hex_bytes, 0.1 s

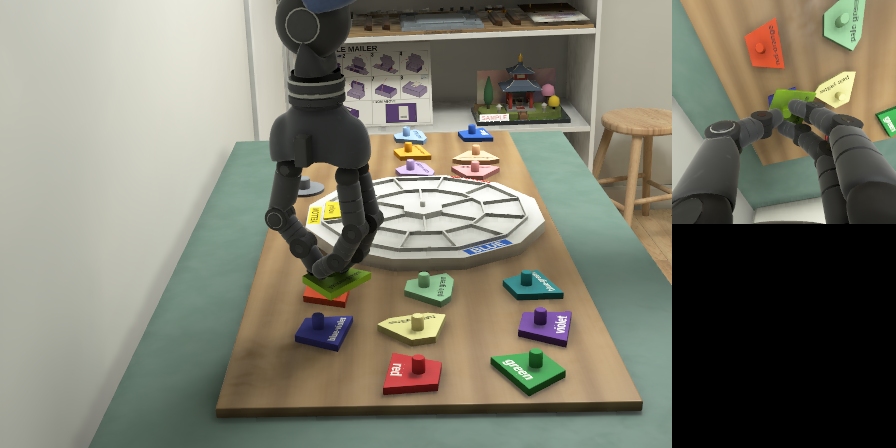R -31 408 948, 0 100 0, 93 0 -38, 0, tips 0 -12 175, 15 14 178, -15 2 175. Base. Camera 510, -2 36 93, 100 4 0

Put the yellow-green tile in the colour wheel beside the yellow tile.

8F377F8018047F49EFFFF800800800800800800800800800800800800
